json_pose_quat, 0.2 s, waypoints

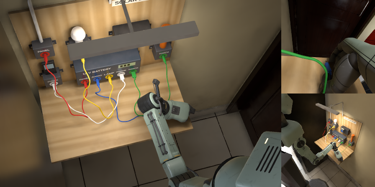R 459 -298 899, 17 -26 -95, -77 -63 4, 24, tips 22 26 129, 22 86 130, 7 52 90, -13 49 80. Base. Camera 134 317 2405, 29 -32 -90, -64 -76 7
{"arm": {"position": [0.459, -0.298, 0.899], "rotation": [0.084, 0.893, -0.421, 0.133], "gripper": 0.024, "thumb": [0.022, 0.026, 0.129], "index": [0.022, 0.086, 0.130], "middle": [0.007, 0.052, 0.090], "ring": [-0.013, 0.049, 0.080]}, "base": [0.000, 0.000, 0.000]}

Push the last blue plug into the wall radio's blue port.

{"arm": {"position": [0.459, -0.297, 0.898], "rotation": [0.083, 0.894, -0.419, 0.135], "gripper": 0.017, "thumb": [0.022, 0.031, 0.128], "index": [0.022, 0.082, 0.130], "middle": [0.008, 0.052, 0.089], "ring": [-0.013, 0.048, 0.079]}, "base": [0.000, 0.000, 0.001]}
